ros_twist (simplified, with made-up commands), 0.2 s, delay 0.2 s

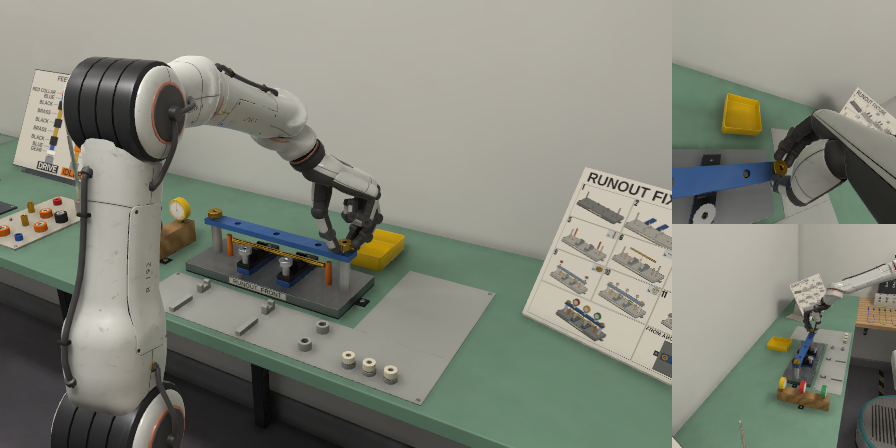R 659 40 108, -1 -2 -100, 82 -57 0, 21, tips 20 44 176, 33 87 178, 8 86 178, -14 60 80, -31 59 72. Base. Camera -307 -487 651, 79 45 -42, 49 -87 0

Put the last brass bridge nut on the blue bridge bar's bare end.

twist: {linear: {x: 0.000, y: 0.001, z: 0.004}, angular: {x: 0.00, y: 0.02, z: -0.64}}
gripper: {position: 0.007}
thumb: {thumb_x: 0.000, thumb_y: 0.000, thumb_z: 0.000}
index: {index_x: 0.000, index_y: 0.000, index_z: 0.000}
middle: {middle_x: 0.000, middle_y: 0.000, middle_z: 0.000}
ring: {ring_x: 0.000, ring_y: 0.000, ring_z: 0.000}
little: {little_x: 0.000, little_y: 0.000, little_z: 0.000}
cmd_vel: {linear: {x: 0.000, y: 0.000}, angular: {z: 0.00}}
